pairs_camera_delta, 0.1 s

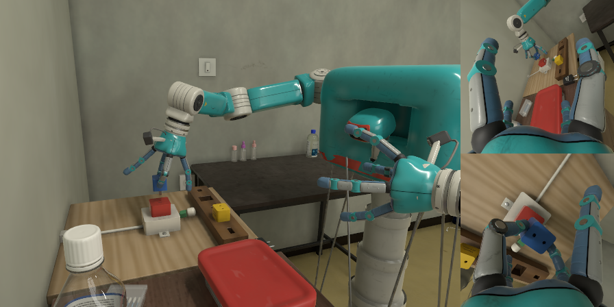R -176 67 796, -33 93 15, -25 -24 94, 35, tips 0 -24 122, 82 0 119, 0 25 122, -75 0 122. L 193 34 519, -68 -12 72, 73 -13 67, 126, tips 0 73 123, 73 0 123, 0 -73 123, -73 0 123. Base. Camera 383, 1 -97 -25

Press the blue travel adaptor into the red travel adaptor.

R: position x=+1 y=+6 z=-4 rotation rx=-0.1 ry=-4.7 rz=-0.7 grip=-15 thumb thumb_x=+0 thumb_y=+23 thumb_z=-13 index index_x=+3 index_y=+0 index_z=-3 middle middle_x=+0 middle_y=-33 middle_z=-20 ring ring_x=+0 ring_y=+0 ring_z=+0 | L: position x=+0 y=+0 z=+0
